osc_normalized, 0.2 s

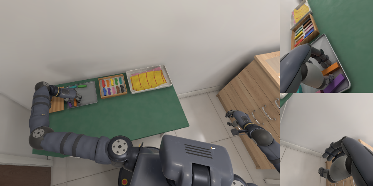R 442 -300 111, 17 4 -99, 95 25 17, 25, tips 15 27 125, 21 67 125, 4 67 125, -12 67 121, -28 69 109. L 290 655 20, 0 0 -100, -52 85 0, 22, tips 15 -28 125, 24 -65 125, 6 -65 125, -10 -41 66, -22 -39 59. Base. Camera 20 145 924, 46 11 -88, 30 -95 3

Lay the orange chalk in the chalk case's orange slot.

[0.000, 0.000, 0.000, 0.000, 0.000, 0.000, 0.48, 0.000, 0.000, 0.000, 0.000, 0.000, 0.000, 0.000, 0.000, 0.000, 0.000, 0.000, 0.000, 0.000, 0.000, 0.000, 0.000, 0.000, 0.000, 0.000, 0.000, 0.000, 0.76, -0.001, -0.044, 0.000, 0.000, 0.032, 0.000, 0.000, 0.028, 0.000, 0.000, 0.000, 0.000, 0.000, 0.000, 0.000, 0.000, 0.000, 0.000]
